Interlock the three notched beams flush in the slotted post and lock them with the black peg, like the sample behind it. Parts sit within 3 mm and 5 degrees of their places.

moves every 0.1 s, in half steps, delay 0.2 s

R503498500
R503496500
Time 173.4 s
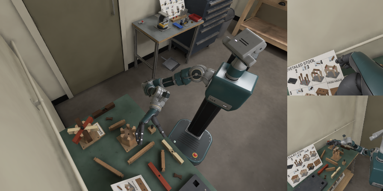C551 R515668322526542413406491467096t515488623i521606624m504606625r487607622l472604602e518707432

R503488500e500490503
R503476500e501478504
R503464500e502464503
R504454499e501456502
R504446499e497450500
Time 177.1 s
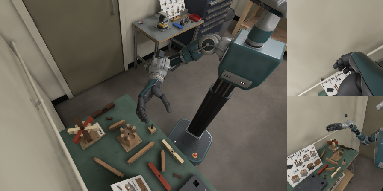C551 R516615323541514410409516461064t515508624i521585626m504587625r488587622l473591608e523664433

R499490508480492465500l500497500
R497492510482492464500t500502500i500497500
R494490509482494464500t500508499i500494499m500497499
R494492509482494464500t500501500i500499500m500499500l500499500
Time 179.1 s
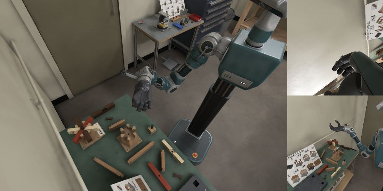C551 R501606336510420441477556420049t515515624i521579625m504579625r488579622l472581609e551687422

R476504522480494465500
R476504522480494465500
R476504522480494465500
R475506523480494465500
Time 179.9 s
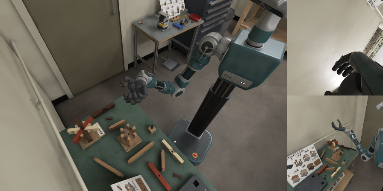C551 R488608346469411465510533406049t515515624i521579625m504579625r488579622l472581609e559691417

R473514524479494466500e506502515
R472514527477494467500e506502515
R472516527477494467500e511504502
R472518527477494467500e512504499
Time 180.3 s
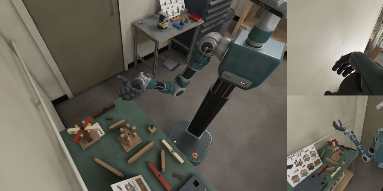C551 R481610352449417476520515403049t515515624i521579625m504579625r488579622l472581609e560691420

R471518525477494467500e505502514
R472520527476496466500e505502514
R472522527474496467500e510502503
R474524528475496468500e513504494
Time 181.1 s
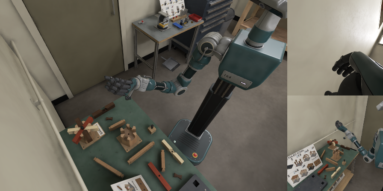C551 R466620363417444495524472407049t515515624i521579625m504579625r488579622l472581609e564693422

R475530527474498470500e508502497
R476532529472498471500e509502499
R476534529472498471500e507502500
R476534529472500471500
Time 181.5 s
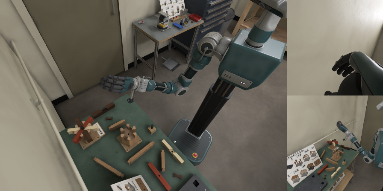C551 R460627369407463502518451415049t515515624i521579625m504579625r488579622l472581609e566693422

R478536531472500471500
R479536529472500471500
R479538529472500471500
R479538529470502472500
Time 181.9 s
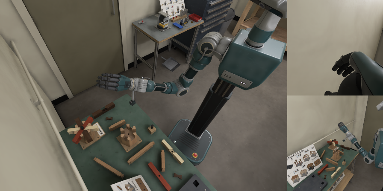C551 R454635375402484506506433426049t515515624i521579625m504579625r488579622l472581609e568694422

R482540530470502472500
R484542529470504472500
R485540528472504474500
R491526519481502484500
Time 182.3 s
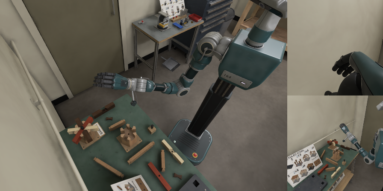C551 R450643381400503508493421440049t515515624i521579625m504579625r488579622l472581609e569694422

hold
hold
hold
hold
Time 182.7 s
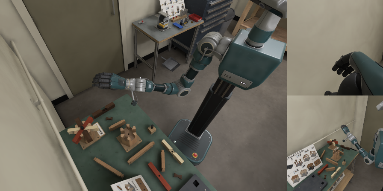C551 R447651385402519508480414453049t515515624i521579625m504579625r488579622l472581609e570694421

hold
R506496501
hold
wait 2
R496516512488502489500e498500504
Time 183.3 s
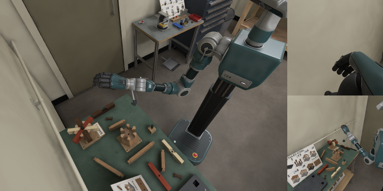C551 R447650385402519508480414453049t515515624i521579625m504579625r488579622l472581609e570694421

R490534524475504478500
R488546531469506473500
R488546528470506475500
R490548527470508475500
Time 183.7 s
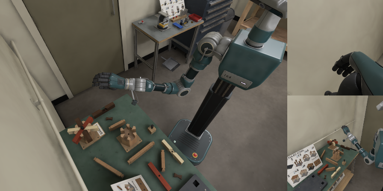C551 R446655388405529507471412463049t515515624i521579625m504579625r488579622l472581609e570694421

R491548529470508475500
R492548527470508475500
R494548529470510475500
R495550528468512476500
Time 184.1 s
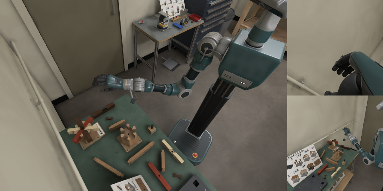C551 R443666394412547504453413483049t515515624i521579625m504579625r488579622l472581609e571694418

R497550527468512476500
R500550527470512475500
R501550529470514475500
R502552528471514476500e498496480
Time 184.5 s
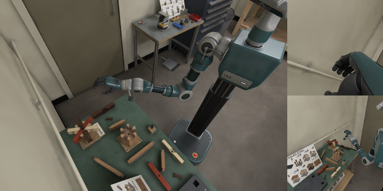C551 R442677399421562498438421506049t515515624i521579625m504579625r488579622l472581609e572694414

R503552525471516476500e495496479
R503552525471516476500e493496476
R505552524471516476500e492494471
R507552524472518478500e492492471
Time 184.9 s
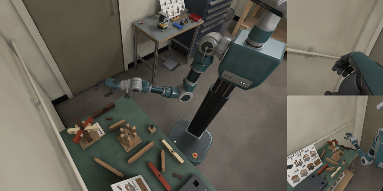C551 R442688404432573492428437527049t515515624i521579625m504579625r488579622l472581609e572694410

R508552526472520478500e492492471
R510552525474520477500e488490469
R511552522474520477500e486490470
R511550519474520477500
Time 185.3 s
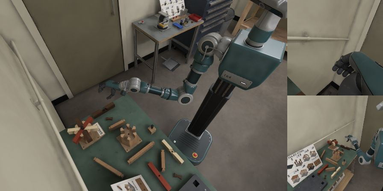C551 R443698408442580485424453545049t515515624i521579625m504579625r488579622l472581609e571692404

R514552520474522477500
R514550517475522478500
R515552514475524478500
R512550506478522479500
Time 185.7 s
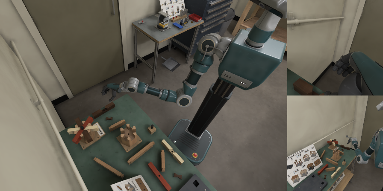C551 R446711412454585476427479565049t515515624i521579625m504579625r488579622l472581609e569690398

R508544501482520481500
R506526498489512488500
hold
hold
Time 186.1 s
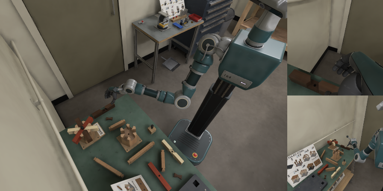C551 R448721413462587469436499577049t515515624i521579625m504579625r488579622l472581609e565687393

hold
hold
R504522502e504508519
R508544504500502500500e510516535
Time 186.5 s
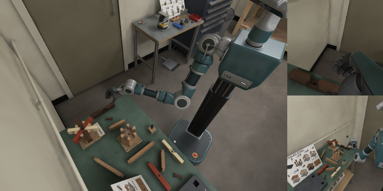C551 R448721413462587469436500577049t515515624i521579625m504579625r488579622l472581609e564687392

R509554506e510514532
R504546502
R502538499
R503534500
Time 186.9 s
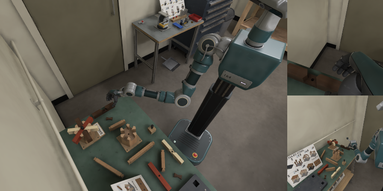C551 R449729414462587469437500578049t515515624i521579625m504579625r488579622l472581609e566689397

R503524500
R503516500
R503508500
hold
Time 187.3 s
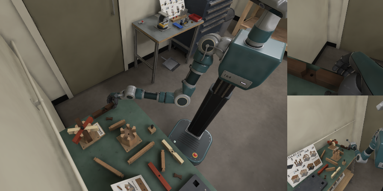C551 R449736414462587469437500578049t515515624i521579625m504579625r488579622l472581609e566689398

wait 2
Rt500505500i500495500m500495500r500495500l500496500
hold
Rt500505500i500495500m500495500r500495500l500496500
Rt500504500i500495500m500495500r500495500l500496500
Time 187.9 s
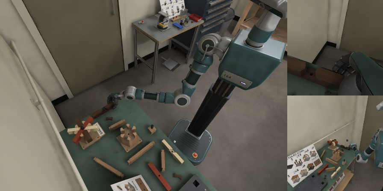C551 R449737414462587469437500578047t515516624i521578625m504577625r488578622l472580609e566690398

Rt500504500i500495500m500495500r500495500l500496500
Rt500504500i500495500m500495500r500495500l500496500
Rt500504500i500495500m500495500r500495500l500495500
Rt500504500i500495500m500495500r500495500l500495500
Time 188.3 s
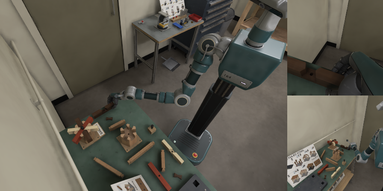C551 R449737414462587469437500578034t515522624i521571625m504570625r488571622l472574609e566689398

Rt500504500i500494500m500495500r500495500l500495500
Rt500501500i500499500m500499500r500494500l500494500
Rt501513497i500494498m500497499l500494500
Rt502526491i499488496m500494497r500496499
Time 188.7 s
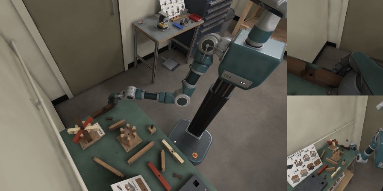C551 R449737414462587469437500578026t515525625i521566626m504566626r488566622l472569609e566689398

Rt503535486i499483494m500492496r500495498
Rt503533487r501494498
Ri500481493m501490496l500498500
Rt502532487
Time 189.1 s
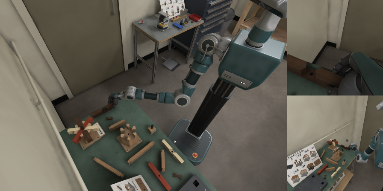C551 R449737414462587469437500578022t516528624i520565625m504564625r487563622l472563609e566689398

R503486500t501532487
R503464500
R503442500
R502432499
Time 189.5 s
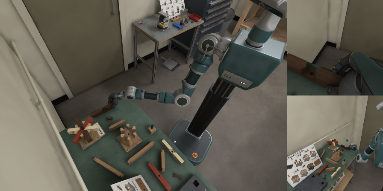C551 R449736414462587469437500578022t517528624i521565625m505564625r488562622l472561609e566690398

R502444499
R503470500
hold
hold
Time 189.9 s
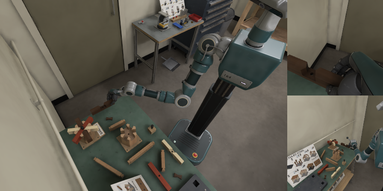C551 R449726414462587470437500578022t517527624i521565625m505564625r488562622l472561609e566689396

hold
hold
R517482503500488503500
R530466501500476503500t499533487m500491497
R536456492500464503500
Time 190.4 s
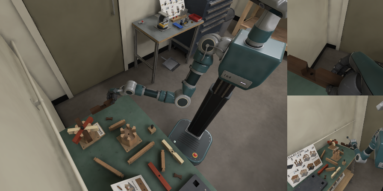C551 R449724414462587469437500578022t517528624i521565625m505564625r488562622l472561609e566689396

R532458475498460504500
R527460466498458504500
R525462463498460504500
R524462461498460504500
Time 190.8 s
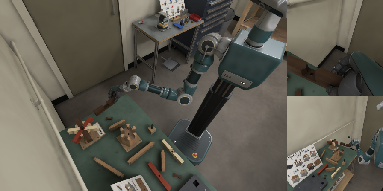C551 R455717412468587462422499563022t516527624i521565625m504564625r488562622l472561609e571692403

R523464459497458502500e496506554
R522464458497458502500e490506576
R522466458497458502500e485502596
R520468456495458503500e481496604
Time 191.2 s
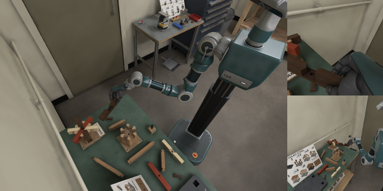C551 R460710403478586453408498538022t516527624i521565625m504564625r488562622l472561609e573694412

R520468456494460502500e473486600
R521470453496460501500e468484576
R520472452496460501500
R520474452496458501500
